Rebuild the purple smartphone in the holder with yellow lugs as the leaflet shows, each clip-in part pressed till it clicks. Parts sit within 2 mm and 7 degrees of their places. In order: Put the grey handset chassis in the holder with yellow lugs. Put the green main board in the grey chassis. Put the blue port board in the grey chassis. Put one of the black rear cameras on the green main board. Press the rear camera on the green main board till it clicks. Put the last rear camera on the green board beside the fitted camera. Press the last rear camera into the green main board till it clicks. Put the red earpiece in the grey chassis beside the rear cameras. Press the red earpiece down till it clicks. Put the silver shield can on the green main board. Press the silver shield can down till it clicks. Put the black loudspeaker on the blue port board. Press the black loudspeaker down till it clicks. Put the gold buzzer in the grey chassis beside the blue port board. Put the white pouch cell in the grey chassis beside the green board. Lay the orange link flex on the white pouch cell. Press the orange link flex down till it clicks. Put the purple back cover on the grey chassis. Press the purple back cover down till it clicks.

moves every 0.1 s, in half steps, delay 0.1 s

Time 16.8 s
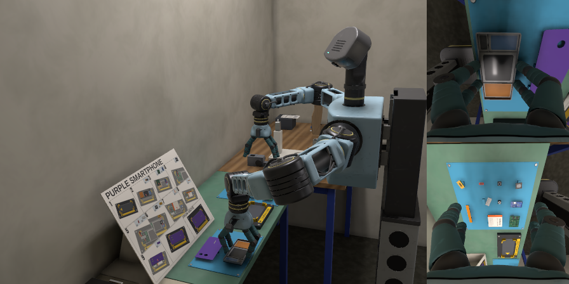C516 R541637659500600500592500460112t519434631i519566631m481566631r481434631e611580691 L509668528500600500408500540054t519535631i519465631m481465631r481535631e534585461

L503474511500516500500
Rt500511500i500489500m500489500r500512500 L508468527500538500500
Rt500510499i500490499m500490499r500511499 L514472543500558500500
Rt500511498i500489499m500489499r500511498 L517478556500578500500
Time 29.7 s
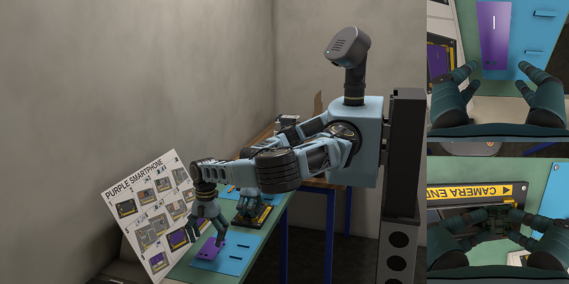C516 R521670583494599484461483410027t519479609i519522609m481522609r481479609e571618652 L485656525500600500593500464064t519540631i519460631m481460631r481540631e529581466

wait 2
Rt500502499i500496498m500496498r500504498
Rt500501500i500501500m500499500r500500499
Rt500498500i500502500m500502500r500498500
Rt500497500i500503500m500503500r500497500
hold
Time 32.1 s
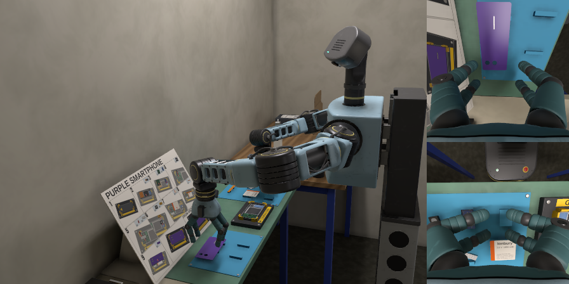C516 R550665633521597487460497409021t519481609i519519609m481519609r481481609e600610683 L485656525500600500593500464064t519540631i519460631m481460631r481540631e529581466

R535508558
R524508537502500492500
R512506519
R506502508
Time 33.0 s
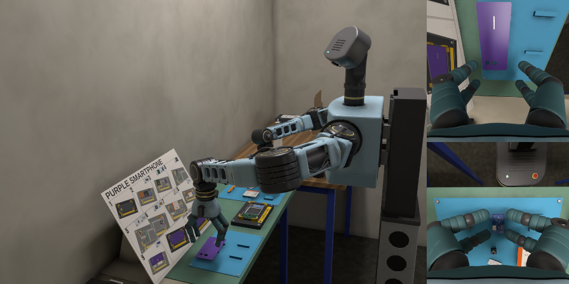C516 R556667643527595488460500408021t519481609i519519609m481519609r481481609e608607686 L485656525500600500593500464064t519540631i519460631m481460631r481540631e529581466

R502528499
R502524499
R502516500
hold
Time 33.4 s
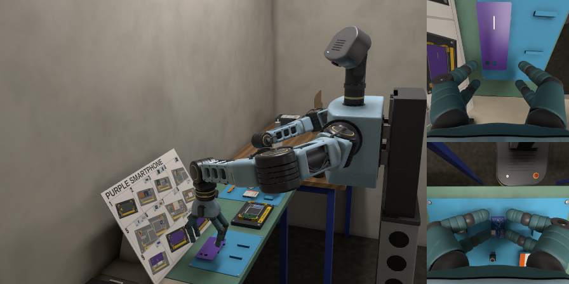C516 R556671643528595488460500408021t519481609i519519609m481519609r481481609e608609686 L485656525500600500593500464064t519540631i519460631m481460631r481540631e529581466

hold
Rt500505500i500495500m500495500r500505500
hold
Rt500505500i500495500m500495500r500505500
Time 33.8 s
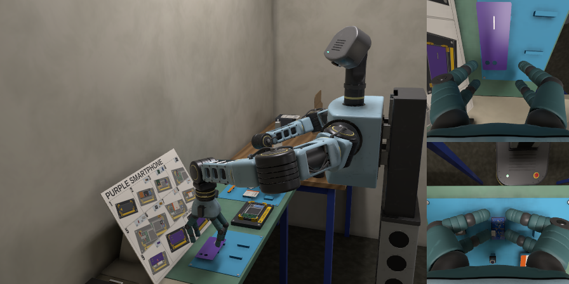C516 R556672643528595488460500408017t519484609i519517609m481517609r481483609e608609686 L485656525500600500593500464064t519540631i519460631m481460631r481540631e529581466

Rt500505500i500495500m500495500r500505500
Rt500505500i500495500m500500499r500499500
Rt500505500i500495500m500500499r500499500
Rt500505500i500495500
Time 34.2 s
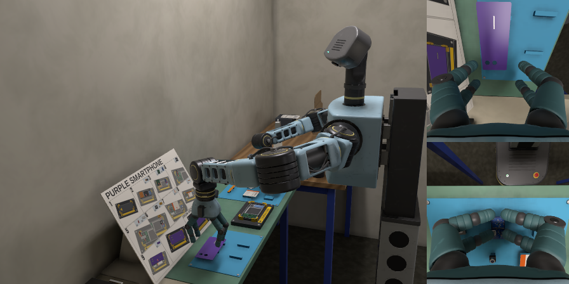C516 R556672643527595488460500408005t519490609i519511609m481514609r481486609e608609686 L485656525500600500593500464064t519540631i519460631m481460631r481540631e529581466

Rt500505500i500495500
Rt500502500i500497500
Rt500500499i500499498m500497499r500503499
R502500499i500499498
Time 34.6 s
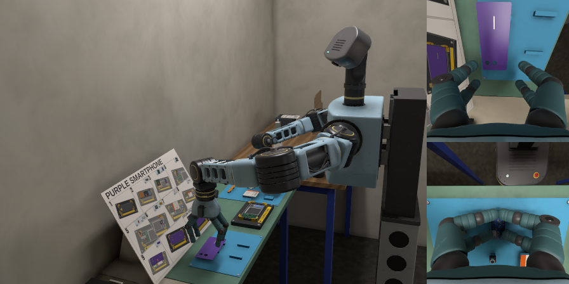C516 R556672643527595488460500408000t519494609i519507610m481515609r481485609e608609686 L485656525500600500593500464064t519540631i519460631m481460631r481540631e529581466

Rt500501499i500498498m500496499r500504499
Rt500502499i500497498m500495498r500504498
Rt500503498i500495497m500493496r500506497
Rt500501499i500498499m500497498r500503499
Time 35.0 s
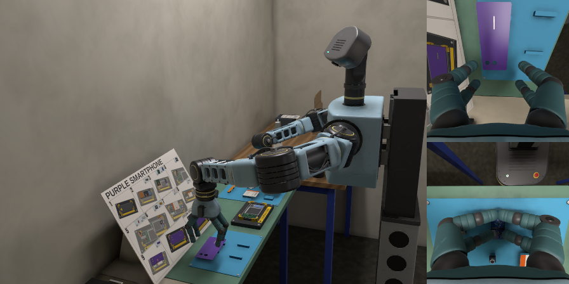C516 R556672643527595488460500408000t519494608i519507608m481514609r481486608e608609686 L485656525500600500593500464064t519540631i519461631m481460631r481540631e529581466

hold
R502498499t500501500
R500486494
R494472482502500500500
R477464451504500499500
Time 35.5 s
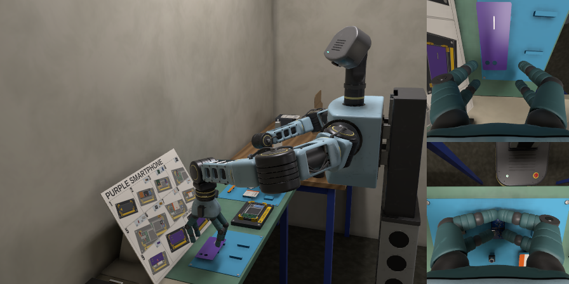C516 R556671643527595488460500408000t519494609i519506608m481514609r481486609e608609686 L485656525500600500593500464064t519540631i519460631m481460631r481540631e529581466

R463464418509500496500e416510466
R448472388512500495500t500501499i500499499e386516444
R440478373512500495500
R439484369512500495500
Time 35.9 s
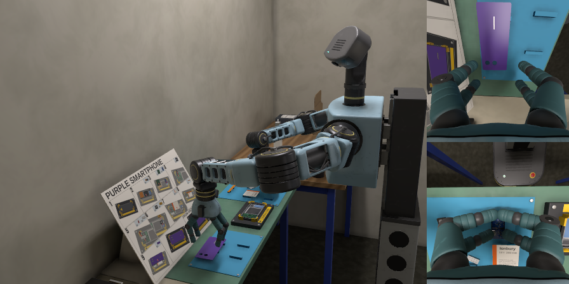C516 R549665628530595494460506408000t519494609i519507608m481514609r481486609e596610681 L485656525500600500593500464064t519540631i519460631m481460631r481540631e529581466

R443486374511500497500e386500405
R452496391509500498500e405486412
R463506412506502500500e429486424
R475516444504502499500
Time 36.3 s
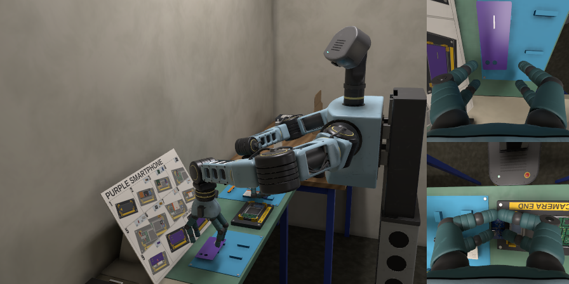C516 R539663607533595500461514409000t519494609i519507608m481514609r481486609e575611665 L484656525500600500593500464064t519540631i519460631m481460631r481540631e529581466

R487522470
hold
R500508498
hold
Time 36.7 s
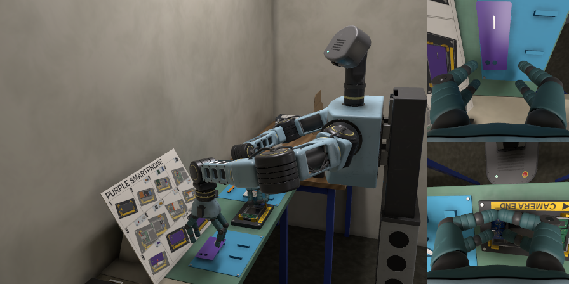C516 R536666601533594501460515410000t519494609i519507608m481514609r481486609e570611657 L485656525500600500593500464064t519540631i519460631m481460631r481540631e529581466

hold
hold
R500504502501498502500
R499508504505498503500
R497512503
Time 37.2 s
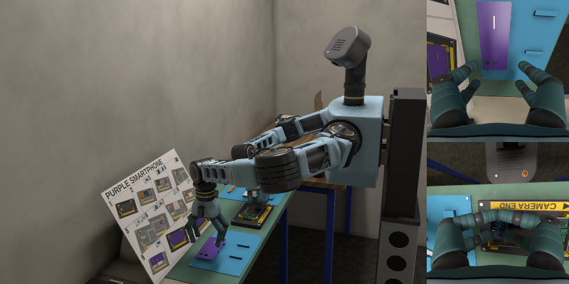C516 R536667601533595502461515409000t519494609i519507608m481514609r481486609e570611657 L485656525500600500593500464064t519540631i519460631m481460631r481540631e529581466

R500512502
R502508500
hold
R504500501i500498499
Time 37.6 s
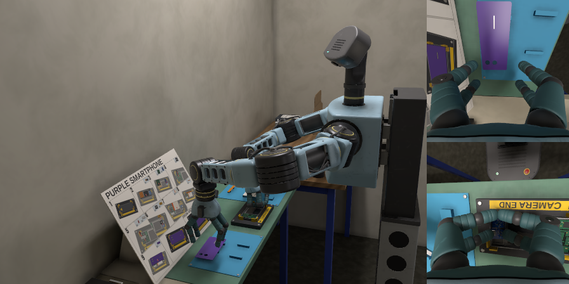C516 R536669602532595504461517410000t519494609i519507608m481514609r481486609e570611656 L484656525500600500593500464064t519540631i519460631m481460631r481540631e529581466

hold
Rt500498500i500501500m500498499r500502499
Rt500493500i500506500m500501499r500500499
Rt500491501i500509501m500502500r500498500
Rt500492501
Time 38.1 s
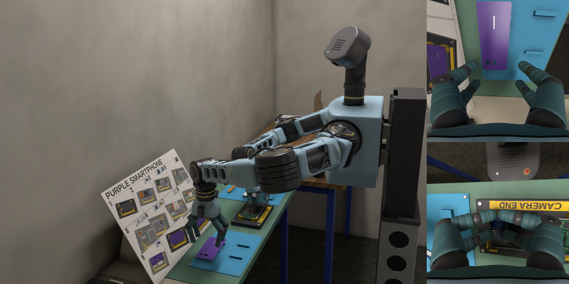C516 R536669602532595504461517410004t519490609i519510609m481514609r481486609e570611656 L484656525500600500593500464064t519540631i519460631m481460631r481540631e529581466

Ri500505500m500502500
Rt500498500
hold
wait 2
R506484510t500502499i500498499m500498499r500502499
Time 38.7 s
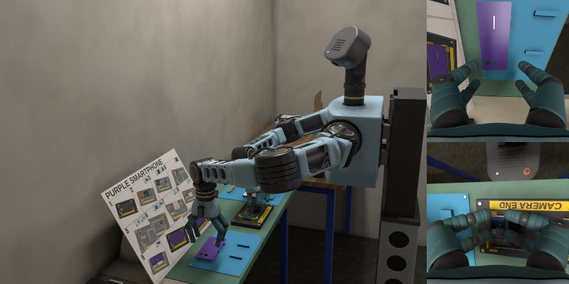C516 R536669602532595504461517410017t519483609i519516609m481516609r481484609e570611656 L484656525500600500593500464064t519540631i519460631m481460631r481540631e529581466

R509472523500500502500t500503498i500496498m500496498r500504498
R514468557495500503500t500501500i500499500m500499500r500501500
R521476594491500504500t500502499i500497499m500497499r500503499
R529488629487500503500t500500501i500500501m500500501r500501500
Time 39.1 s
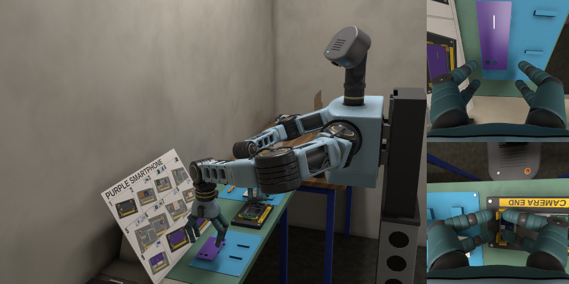C516 R537665607530595502461515409013t519485608i519514608m481514608r481486608e572610660 L484656525500600501593500464064t519540631i519460631m481460631r481540631e529581466

R531496644487500503500t500502499i500497499m500497499r500503499
R533502647487500503500t500500501i500501501m500500501r500499501
R530502640487500503500
R528504625489500503500m500501501
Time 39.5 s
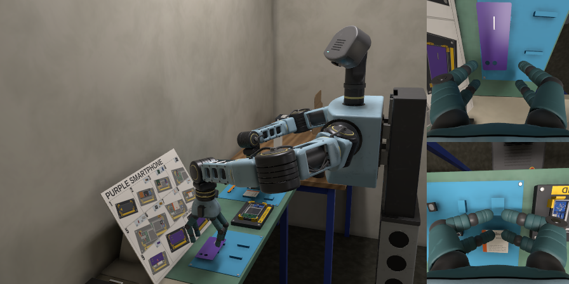C516 R542664632528596494460506408010t519486609i519513608m481513608r481488608e587607677 L485656525500600500593500464064t519540631i519460631m481460631r481540631e529581466

R523506603491500502500
R517508572496500501500
R511508546498500501500
R507506522
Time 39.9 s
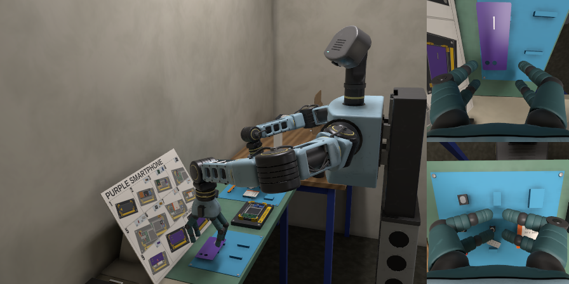C516 R545665649527596489460500408012t519486609i519514609m481513609r481486609e600604685 L485656525500600500593500464064t519540631i519460631m481460631r481540631e529581466

hold
R501500502
hold
hold
R502512499500502500500
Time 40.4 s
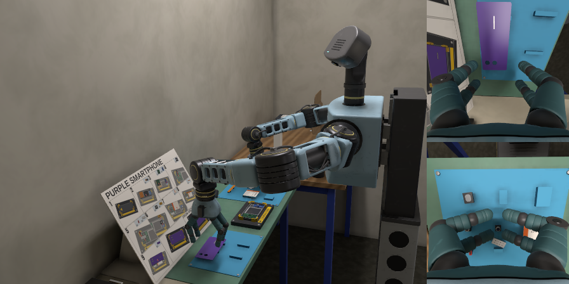C516 R546666651526596488460500408012t519486609i519514609m481513609r481486609e602604685 L485656525500600500593500464064t519540631i519460631m481460631r481540631e529581466

R502522499500502498500
R502528499
R502524500500502500500
R502516499
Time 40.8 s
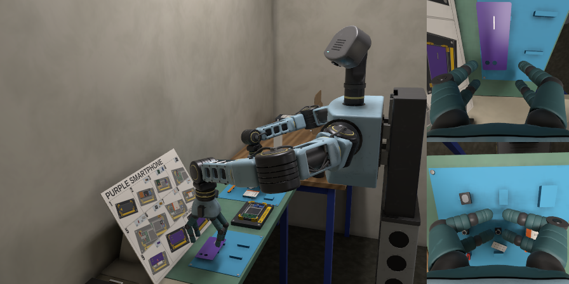C516 R546670651527595488459501409012t519486609i519514609m481513609r481486609e601605685 L485656525500600500593500464064t519540631i519460631m481460631r481540631e529581466

hold
R502502500500500500500
Rt500505500i500495500m500495500r500505500
hold
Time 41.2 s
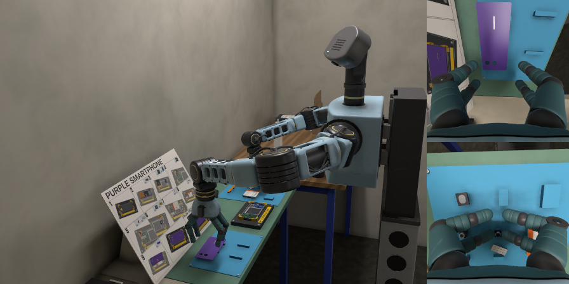C516 R546671651527596488459500409012t519486609i519514609m481513609r481486609e601606685 L485656525500600500593500464064t519540631i519460631m481460631r481540631e529581466

Rt500505500r500505500
Rt500505500i500495500m500495500r500505500
Rt500505500i500495500m500495500r500505500
Rm500501500r500500499
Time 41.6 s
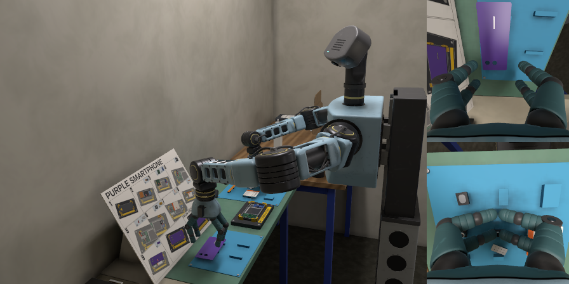C516 R545671651527596488459500409000t519493609i519508609m481509610r481491610e601606685 L485656525500600500593500464064t519540631i519460631m481460631r481540631e529581466

Rt500500499i500499499m500498498r500503498
Rt500500498i500499498m500497497r500503497
hold
hold
hold
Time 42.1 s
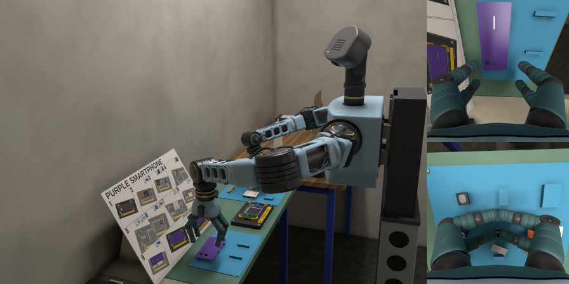C516 R546671651527596488459500409000t519493608i519507608m481509609r481491609e601606685 L485656525500600500593500464064t519540631i519460631m481460631r481540631e529581466

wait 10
R500486492
R495472480
R485466447
R473470413
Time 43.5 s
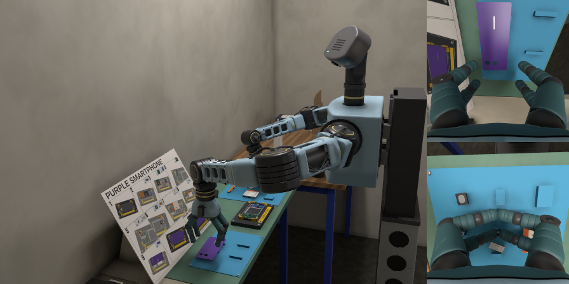C516 R545668649527596488459500409000t519493608i519507608m481509609r481491609e601606685 L485656525500600500593500464064t519540631i519460631m481460631r481540631e529581466

R464478383
R458484367
R456490359
R456492357
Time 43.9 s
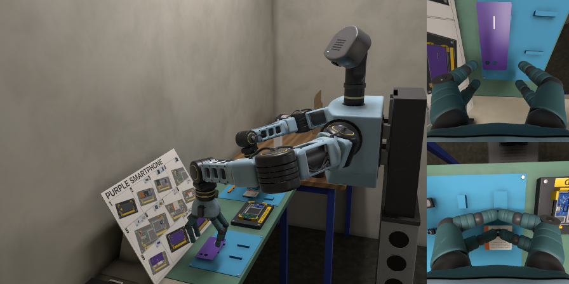C516 R538665629527596489459501409000t519493608i519507608m481509609r481491609e589608678 L485656525500600500593500464064t519540631i519460631m481460631r481540631e529581466

R456492357
R456492357
R457494361
R459496370
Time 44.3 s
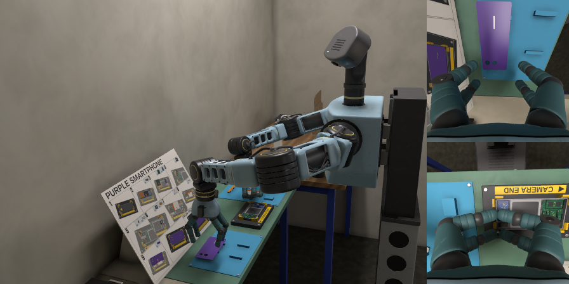C516 R530664603528595489459501409000t519493608i519507608m481509609r481491609e574610663 L484656525500600500593500464064t519540631i519460631m481460631r481540631e529581466

R465502388
R471508410
R482514440
R492518467
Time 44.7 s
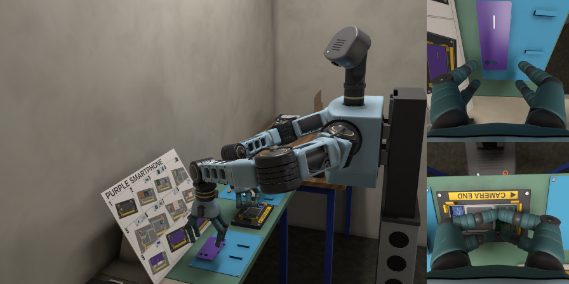C516 R524664584528595489459501409000t519493608i519507608m481509609r481491609e564610646 L484656525500600500593500464064t519540631i519460631m481460631r481540631e529581466

R497514487
hold
hold
hold
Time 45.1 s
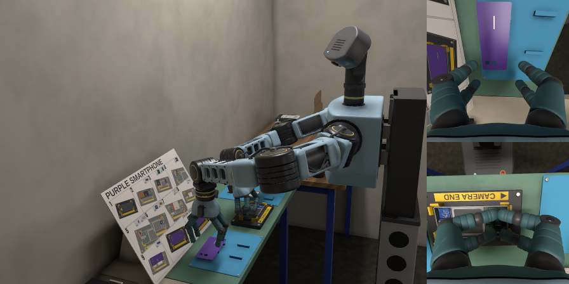C516 R523666581527595488459500409000t519493608i519507608m481509609r481491609e563611641 L485656525500600500593500464064t519540631i519460631m481460631r481540631e529581466

R504504501500498502500
R504508501501498504500
R503510503
R501510502
hold
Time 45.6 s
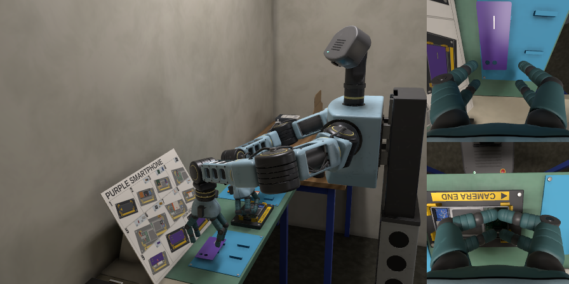C516 R523668581526596489460500409000t519493608i519507608m481509609r481491609e563611642 L485656525500600500593500464064t519540631i519460631m481460631r481540631e529581466

R502504500m500497498
Rt500499500i500501500m500499499r500501499
Rt500495500i500505500m500502499r500498499
Rt500493501i500507501m500505500r500495500
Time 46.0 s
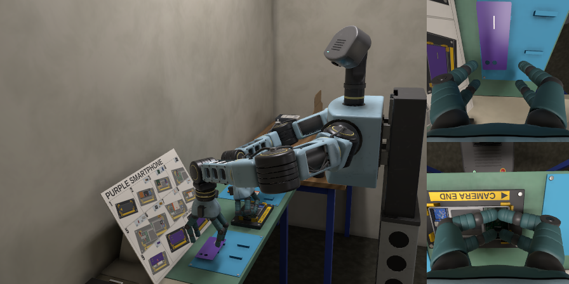C516 R523669581525596489459500409000t519493609i519507608m481509609r481491609e563611642 L485656525500600500593500464064t519540631i519460631m481460631r481540631e529581466

hold
hold
Rt500499500
hold
hold
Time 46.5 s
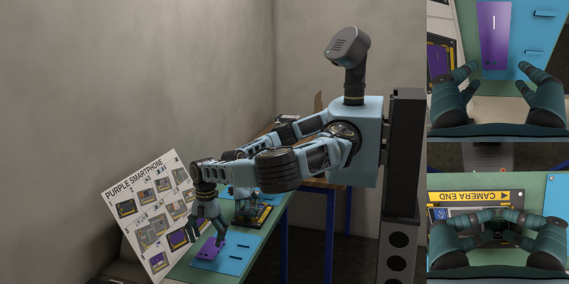C516 R523669581526596489460500409012t519486609i519514609m481514609r481486609e563611642 L485656525500600500593500464064t519540631i519460631m481460631r481540631e529581466

R502492500
R502486500t500505500i500495500m500495500r500505500
hold
Rt500505500i500495500m500495500r500505500
Rt500505500i500495500m500495500r500505500
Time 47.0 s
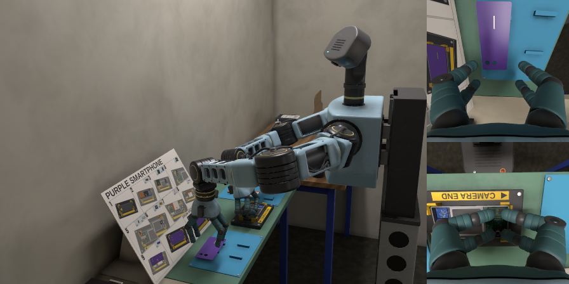C516 R523667581526596489460500409005t519490609i519511609m481511609r481489609e563611642 L484656525500600500593500464064t519540631i519460631m481460631r481540631e529581466

R504498501t500505500i500495500m500495500r500505500
Rt500501499i500499499m500499499r500502499
Rt500503498i500496497m500496497r500504497
R501500502t500502498i500496498m500497498r500503498
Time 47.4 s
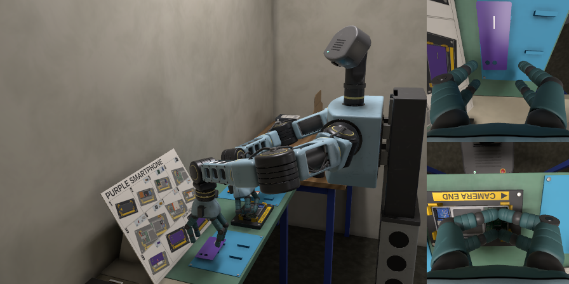C516 R523667581526596489460500409000t519494609i519507609m481507609r481493609e563611642 L485656525500600500593500464064t519540631i519460631m481460631r481540631e529581466

hold
R502504500
R502506500i500497498
R504512501
R504518501t500501499i500498498
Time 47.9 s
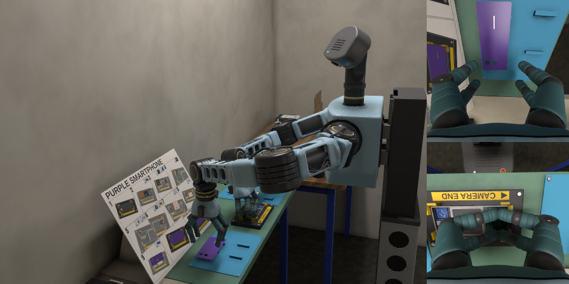C516 R523668581526596489460500409000t519494609i519506609m481506609r481494609e563611642 L485656525500600500593500464064t519540631i519460631m481460631r481540631e529581466

R506526501m500498499
R504530501m500499500r500501500
R504526501
R504524501m500500502r500501502
